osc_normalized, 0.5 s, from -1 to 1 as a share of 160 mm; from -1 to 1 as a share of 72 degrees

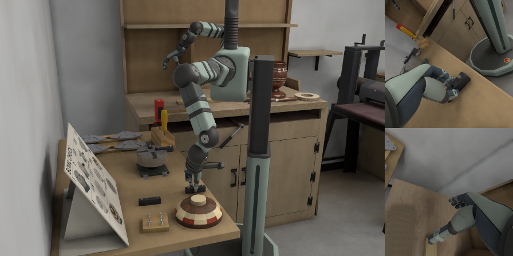R 416 -342 326, 0 -2 -100, 99 -17 1, 81, tips 13 -10 103, 18 89 104, 3 90 105, -11 90 102. L 121 496 20, -1 0 -100, -42 91 1, 11, tips 13 -26 104, 20 -50 105, 4 -49 105, -8 -34 50. Base. Camera -97 1672 654, 18 -93 -32, -98 -19 1

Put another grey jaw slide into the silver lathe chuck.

[0.000, 0.000, 0.000, 0.000, 0.000, 0.000, -1.00, 0.000, 0.000, 0.000, 0.000, 0.000, 0.000, 0.000, 0.000, 0.000, 0.000, 0.000, 0.000, 0.222, -0.031, 0.219, 0.001, -0.006, 0.054, 1.00, 0.000, 0.000, 0.000, 0.000, 0.000, 0.000, 0.000, 0.000, 0.000, 0.000, -0.006, -0.010, 0.000, 0.000, 0.000]
